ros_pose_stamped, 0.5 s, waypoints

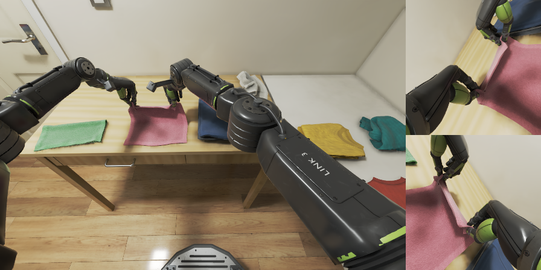R 677 132 899, 7 0 -100, 84 53 6, 0, tips 17 33 124, 22 48 125, 3 47 125, -13 47 122, -27 49 109. L 674 304 901, 6 0 -100, -81 58 -6, 0, tips 14 -38 125, 22 -51 126, 6 -52 127, -12 -47 122, -28 -49 109. Base. Head 0 49. Camera 103 3 1347, 66 0 -75, 0 -100 0
right_pose: {position: {x: 0.6765, y: 0.1323, z: 0.8994}, orientation: {x: 0.483, y: 0.875, z: 0.019, w: 0.031}}
right_gripper: {position: 0.0000}
right_thumb: {thumb_x: 0.0167, thumb_y: 0.0329, thumb_z: 0.1238}
right_index: {index_x: 0.0215, index_y: 0.0480, index_z: 0.1249}
right_middle: {middle_x: 0.0025, middle_y: 0.0468, middle_z: 0.1252}
right_ring: {ring_x: -0.0127, ring_y: 0.0474, ring_z: 0.1220}
right_little: {little_x: -0.0272, little_y: 0.0492, little_z: 0.1091}
left_pose: {position: {x: 0.6743, y: 0.3042, z: 0.9012}, orientation: {x: -0.459, y: 0.888, z: -0.017, w: 0.028}}
left_gripper: {position: 0.0000}
left_thumb: {thumb_x: 0.0141, thumb_y: -0.0383, thumb_z: 0.1246}
left_index: {index_x: 0.0223, index_y: -0.0513, index_z: 0.1260}
left_middle: {middle_x: 0.0062, middle_y: -0.0521, middle_z: 0.1270}
left_ring: {ring_x: -0.0125, ring_y: -0.0467, ring_z: 0.1218}
left_little: {little_x: -0.0280, little_y: -0.0488, little_z: 0.1091}
base: {forward: 0.0000, left: 0.0000, turn_left: 0.000}
head: {pan: 0.001, tilt: 0.852}

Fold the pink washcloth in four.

right_pose: {position: {x: 0.6639, y: 0.1306, z: 0.8966}, orientation: {x: 0.483, y: 0.874, z: 0.022, w: 0.037}}
right_thumb: {thumb_x: 0.0199, thumb_y: 0.0671, thumb_z: 0.1076}
right_index: {index_x: 0.0179, index_y: 0.0277, index_z: 0.1140}
right_middle: {middle_x: 0.0056, middle_y: 0.0367, middle_z: 0.1192}
right_little: {little_x: -0.0271, little_y: 0.0491, little_z: 0.1091}
left_pose: {position: {x: 0.6622, y: 0.3037, z: 0.8975}, orientation: {x: -0.459, y: 0.888, z: -0.019, w: 0.038}}
left_thumb: {thumb_x: 0.0200, thumb_y: -0.0753, thumb_z: 0.1054}
left_index: {index_x: 0.0183, index_y: -0.0283, index_z: 0.1146}
left_middle: {middle_x: 0.0051, middle_y: -0.0390, middle_z: 0.1198}
left_ring: {ring_x: -0.0125, ring_y: -0.0474, ring_z: 0.1217}
head: {pan: 0.000, tilt: 0.852}
